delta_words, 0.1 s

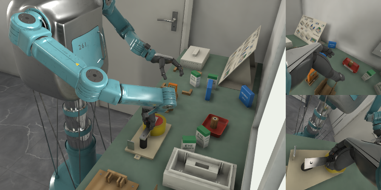R 40 757 909, 0 100 0, -41 0 91, 26, tips 15 23 125, 24 64 126, 6 64 126. L 159 653 1157, 38 57 -72, -88 0 -47, 79, tips 15 0 125, 21 -94 126, 4 -94 126. Base. Camera 846, 1 56 83, 100 -2 0

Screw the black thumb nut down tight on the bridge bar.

R right 1 down 1 near 1 cw 6 close 17t502519496i498494497m500495497 L right 0t500500500i500500500m500500500
